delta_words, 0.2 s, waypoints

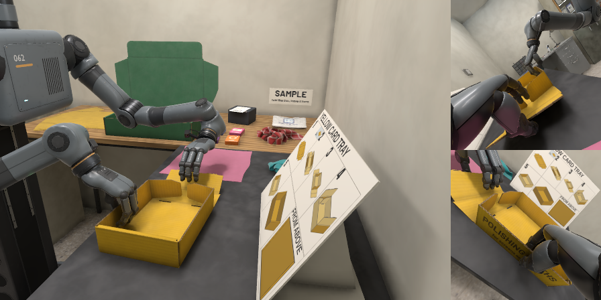R -245 413 633, 0 100 0, 99 0 -16, 0, tips 17 41 124, 24 55 124, 6 54 124, -13 52 120. L -104 404 830, -13 87 -48, 23 50 84, 51, tips 17 -11 124, 26 -78 125, 6 -78 125, -15 -79 121. Base. Camera 444, 0 35 93, 100 -1 0

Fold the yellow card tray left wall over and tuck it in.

R left 1 down 8 away 1 tipleft 1 open 1t505527488i499485494m500494498r500498499 L left 1 down 2 near 9 tipaway 0 close 14t501487499i499507499m500503499r501506500 B500500500
